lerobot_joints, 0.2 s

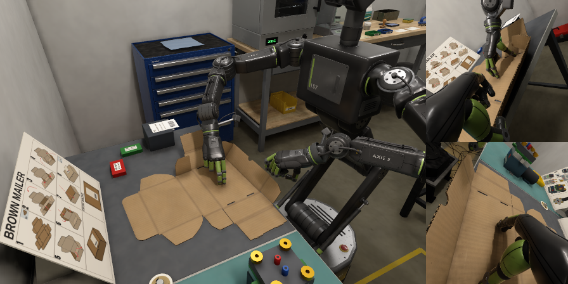R joints 78 30 -95 80 99 -42 -28, 533 -35 15, 1 3 -100, 32 95 3, 96, tips 15 -13 123, 24 106 124, 7 105 125, -10 40 66, -21 39 59. L joints 53 68 -70 131 49 -38 27, 407 143 70, 19 -18 -96, -68 68 -26, 25, tips 16 -19 107, 16 -74 108, 6 -43 74, -10 -40 66, -21 -39 60. Torso joints 421. Base. Camera 912 670 687, -38 -74 -56, -88 47 -3
{"right_j1.pos": 78.3, "right_j2.pos": 29.6, "right_j3.pos": -94.7, "right_j4.pos": 80.4, "right_j5.pos": 99.2, "right_j6.pos": -42.1, "right_j7.pos": -28.5, "right_grip.pos": 100, "right_thumb_x.pos": 14.8, "right_thumb_y.pos": -13.1, "right_thumb_z.pos": 122.6, "right_index_x.pos": 23.9, "right_index_y.pos": 106.3, "right_index_z.pos": 123.8, "right_middle_x.pos": 6.8, "right_middle_y.pos": 104.8, "right_middle_z.pos": 124.7, "right_ring_x.pos": -9.9, "right_ring_y.pos": 39.9, "right_ring_z.pos": 66.4, "right_little_x.pos": -21.3, "right_little_y.pos": 39.3, "right_little_z.pos": 59.4, "left_j1.pos": 52.5, "left_j2.pos": 68.3, "left_j3.pos": -70.4, "left_j4.pos": 131.2, "left_j5.pos": 48.5, "left_j6.pos": -37.8, "left_j7.pos": 26.6, "left_grip.pos": 26, "left_thumb_x.pos": 16.4, "left_thumb_y.pos": -18.5, "left_thumb_z.pos": 106.7, "left_index_x.pos": 16.3, "left_index_y.pos": -74.4, "left_index_z.pos": 107.7, "left_middle_x.pos": 5.7, "left_middle_y.pos": -43.4, "left_middle_z.pos": 74.2, "left_ring_x.pos": -9.8, "left_ring_y.pos": -40.1, "left_ring_z.pos": 66.1, "left_little_x.pos": -21.0, "left_little_y.pos": -39.4, "left_little_z.pos": 59.6, "t1.pos": 421.4, "forward.pos": 0.0, "left.pos": 0.0, "turn_left.pos": 0.0}

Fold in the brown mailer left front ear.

{"right_j1.pos": 77.9, "right_j2.pos": 28.9, "right_j3.pos": -95.2, "right_j4.pos": 79.3, "right_j5.pos": 99.1, "right_j6.pos": -42.7, "right_j7.pos": -28.6, "right_grip.pos": 100, "right_thumb_x.pos": 15.6, "right_thumb_y.pos": -12.2, "right_thumb_z.pos": 123.0, "right_index_x.pos": 23.5, "right_index_y.pos": 105.7, "right_index_z.pos": 124.1, "right_middle_x.pos": 5.8, "right_middle_y.pos": 107.3, "right_middle_z.pos": 125.4, "right_ring_x.pos": -10.0, "right_ring_y.pos": 39.9, "right_ring_z.pos": 66.5, "right_little_x.pos": -20.6, "right_little_y.pos": 39.3, "right_little_z.pos": 59.5, "left_j1.pos": 50.2, "left_j2.pos": 69.6, "left_j3.pos": -70.1, "left_j4.pos": 132.2, "left_j5.pos": 45.2, "left_j6.pos": -35.8, "left_j7.pos": 28.8, "left_grip.pos": 26, "left_thumb_x.pos": 16.5, "left_thumb_y.pos": -19.2, "left_thumb_z.pos": 106.7, "left_index_x.pos": 16.0, "left_index_y.pos": -74.1, "left_index_z.pos": 107.7, "left_middle_x.pos": 5.7, "left_middle_y.pos": -43.4, "left_middle_z.pos": 74.3, "left_ring_x.pos": -9.9, "left_ring_y.pos": -40.2, "left_ring_z.pos": 66.0, "left_little_x.pos": -20.7, "left_little_y.pos": -39.4, "left_little_z.pos": 59.7, "t1.pos": 421.1, "forward.pos": 0.1, "left.pos": 0.0, "turn_left.pos": 0.0}
